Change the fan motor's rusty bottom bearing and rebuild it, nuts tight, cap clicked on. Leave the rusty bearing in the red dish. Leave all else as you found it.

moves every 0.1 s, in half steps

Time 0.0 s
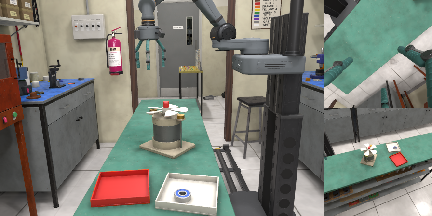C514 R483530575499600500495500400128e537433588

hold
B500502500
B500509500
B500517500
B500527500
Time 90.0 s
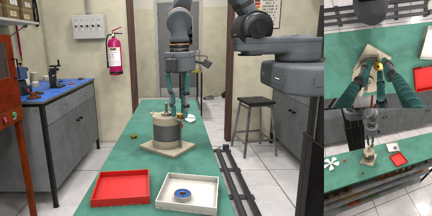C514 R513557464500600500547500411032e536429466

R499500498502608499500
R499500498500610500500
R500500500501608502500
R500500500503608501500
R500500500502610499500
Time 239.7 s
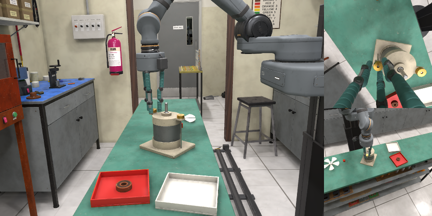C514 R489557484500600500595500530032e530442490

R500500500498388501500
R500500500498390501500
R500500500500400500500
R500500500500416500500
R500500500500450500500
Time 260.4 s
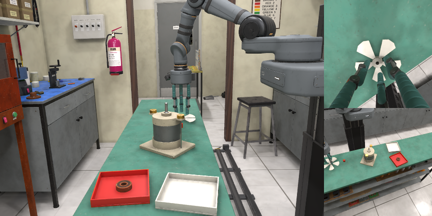C514 R520582563500600500505500600044e541456544

hold
hold
hold
hold
R499512498
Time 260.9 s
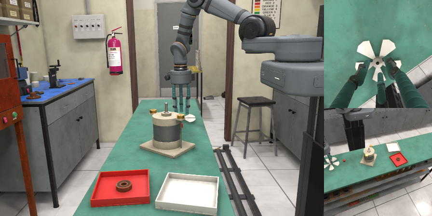C514 R520582563500600500505500600044e541456544

R499522498
R497524499500502500500
R498518501
hold
R500502500
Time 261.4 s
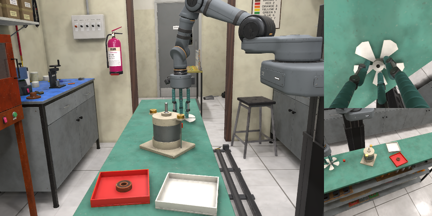C514 R520586562500600500506500600044e539459545

hold
R500500500500500500478
hold
hold
hold
hold
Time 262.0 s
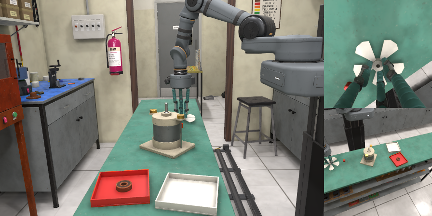C514 R520586562500600500506500600030e539459545

hold
hold
R500500500500500500490
hold
hold
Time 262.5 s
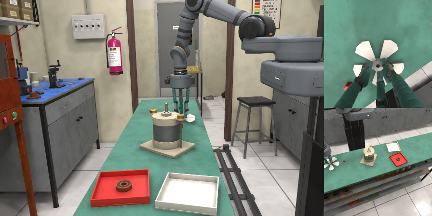C514 R520586562500600500506500600029e539459545

hold
hold
R499484498
R499466490500498500500
R494450468500496500500
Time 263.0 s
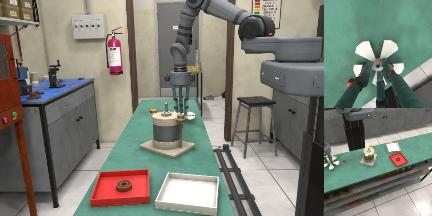C514 R520582561500600500505500600029e540456543

R489440445500492500500
R484436428499488498500
R482438417499484498500
R483440413497482499500e508450432
R483442413497482499500e513456433
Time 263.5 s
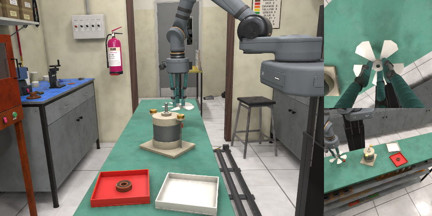C514 R515565540500600501492499600029e541441527

R484444415497482499500
R481446412497480499500
R480448410499480498500
R480448410500482500500
R480448410500482500500
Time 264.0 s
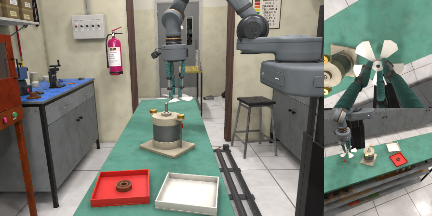C514 R510550516499600501474499597029e545431508

R480450410497482499500
R480452410497482499500
R480452410497480499500
R479452408500480500500
R479452408500482500500
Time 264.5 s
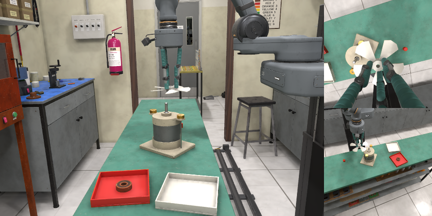C514 R505537491500600501458499591029e550425492

R478456410500484500500
R480460416499486498500e502498466
R485472433497490499500
R490484455498494501500
R495494477
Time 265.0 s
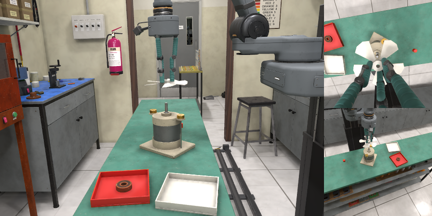C514 R501529474500600500449500586029e551424483

hold
hold
hold
hold
hold
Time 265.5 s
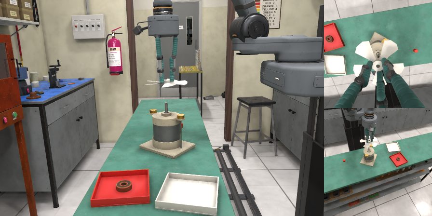C514 R501529473500600500449500586029e551424482

R501518502
R501536504
R501556504
R501564502
R501556502
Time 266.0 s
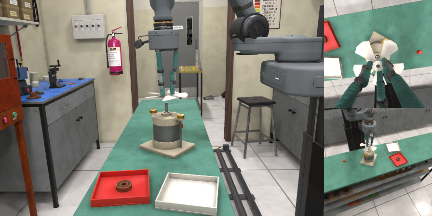C514 R501541474500600500449500586029e545427482

R500540500
R500528500
R500522500
R501524502
R501528502
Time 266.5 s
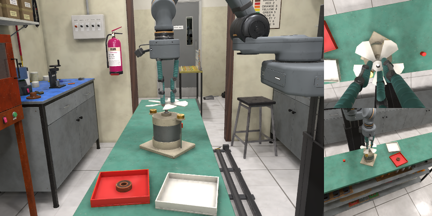C514 R501548474499600500449500586029e540429481

R501532502
R501530502
R501528502
R501526502
R501520502
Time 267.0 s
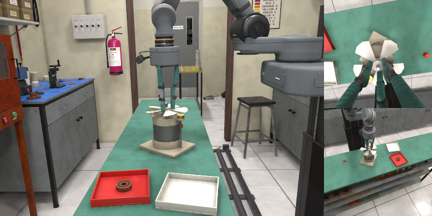C514 R501553474499600500449500586029e536432480

hold
hold
R501508502
R501502502499500498513
hold
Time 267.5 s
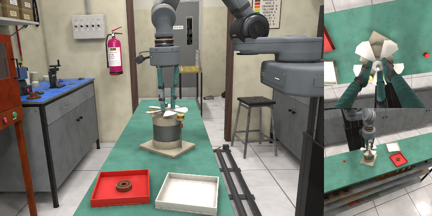C514 R501553474500600500449500586033e536432480

R501500502
R500498500
hold
hold
hold
R500480500
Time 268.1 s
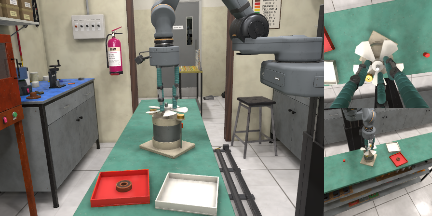C514 R501553474500600500449500586042e536432480

R501460502500500500496
R504454511
R508460525
R514476557
R523492585
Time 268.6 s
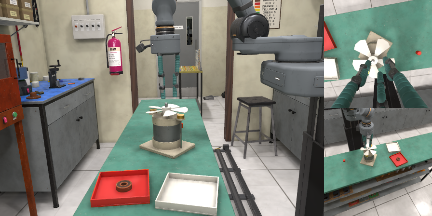C514 R503543480500600500449500586039e544427485

R528510602
R529524606
R528534602
R527542599
R526552597
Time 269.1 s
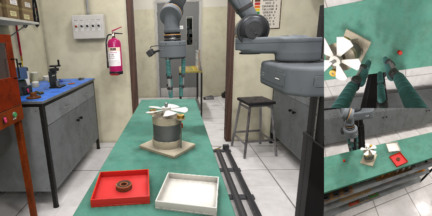C514 R510550508500600499449501586039e545429502

R524558591
R522568583
R520578576
R515586560
R511588543
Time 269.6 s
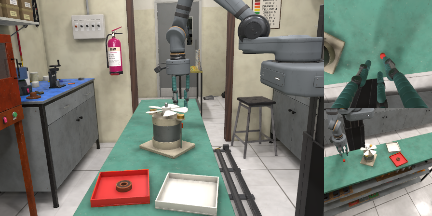C514 R516569529501600499449501586039e537441520

R505572523
R501552510
R499528503
hold
hold
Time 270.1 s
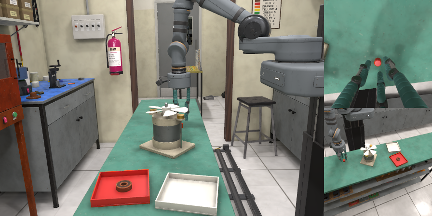C514 R516581532500600500449500586039e531451525

hold
hold
hold
R502516499
R502532499
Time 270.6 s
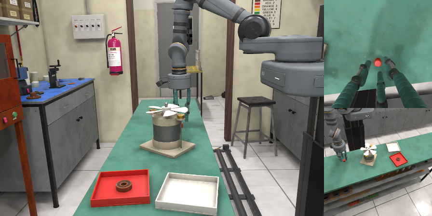C514 R517584532500600500449500586039e530452525

R500536500e488532510
R497530499e494528506
R500518500
hold
hold
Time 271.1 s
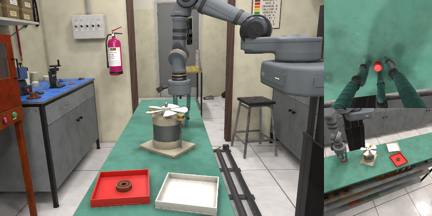C514 R517589532500600500449500586039e528457527

R500498500500500500475
hold
hold
hold
hold
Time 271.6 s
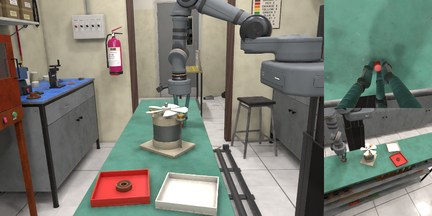C514 R517589532500600500449500586021e528457527

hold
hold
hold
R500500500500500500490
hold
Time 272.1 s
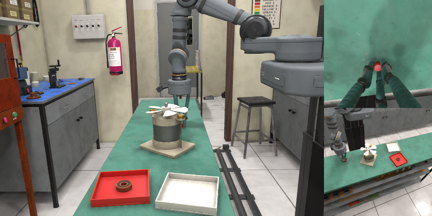C514 R517589532500600500449500586020e528457527

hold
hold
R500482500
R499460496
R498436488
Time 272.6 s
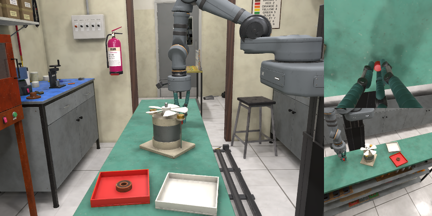C514 R516583532500600500449500586021e530453526

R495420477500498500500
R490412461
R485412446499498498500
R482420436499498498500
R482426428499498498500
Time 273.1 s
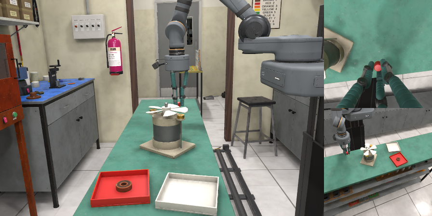C514 R513560519499600501448499585021e540436512

R480432422
R479438419499498498500
R476442415
R474446412499496498500
R475450407
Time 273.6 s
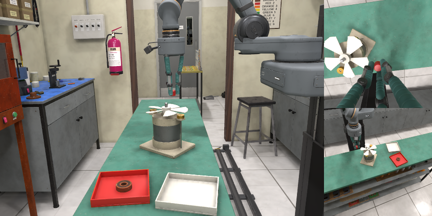C514 R507544497500600501446500584020e547427496

R474454405498498501500
R473460408498498501500
R475468414
R481480433
R488492456
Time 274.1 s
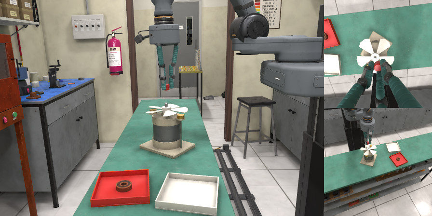C514 R501535475500600500445500583020e548425483

R493498479
hold
hold
hold
R503516501
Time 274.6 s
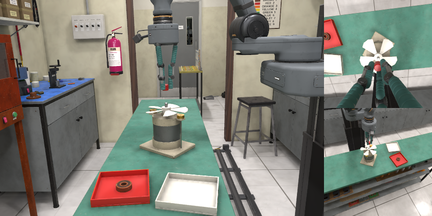C514 R501535474500600500445500583020e547425481

R503534503
R501546502
R501550502e471518503
R500540500
R500524500
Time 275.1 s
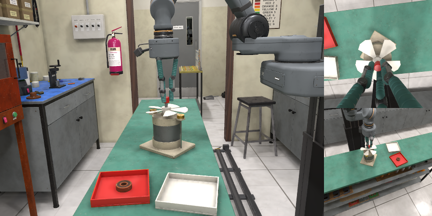C514 R501547474500600500445500584020e540429481

R500518500
R503518501
R501518502
R501518502
R501518502
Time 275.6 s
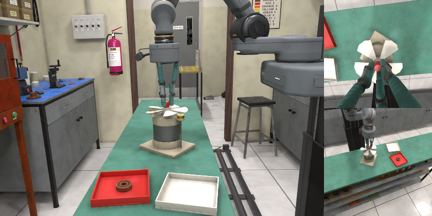C514 R501550474499600499445500583020e538431481

R501522502
R501524502
hold
hold
R501512502
R501504502501498497512
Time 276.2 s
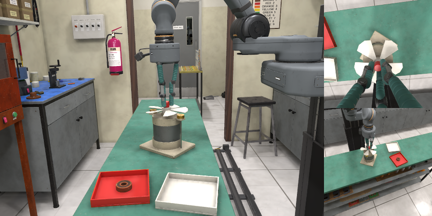C514 R501550474500600499445501583020e538431481

R501500502
R503500501502500499500
hold
hold
hold
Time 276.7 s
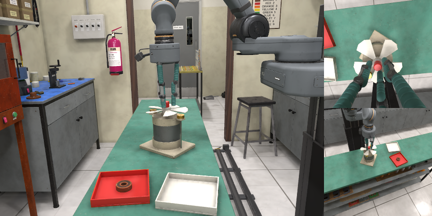C514 R501550474500600500445500583032e538431480

R498500501
hold
hold
R500478500500500500540
R500454500500500500540
R500424500500500500540
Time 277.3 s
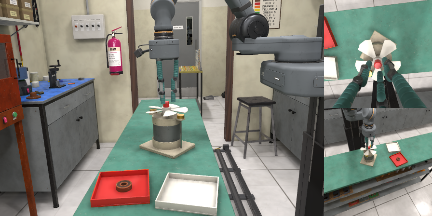C514 R501545474500600500445500583037e541429481

R500408500500500500540
R498418501500500500540
R500444500500500500537
R499472498
hold
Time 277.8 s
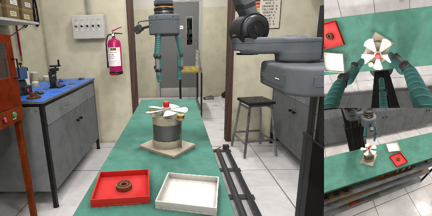C514 R501528474499600500445500583080e552424482

hold
hold
hold
hold
hold
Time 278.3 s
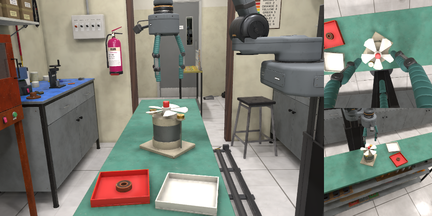C514 R501528474500600500445500583090e552424482

hold
hold
hold
hold
hold
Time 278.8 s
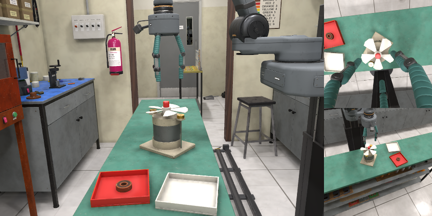C514 R501528474500600500445500583090e552424482

done
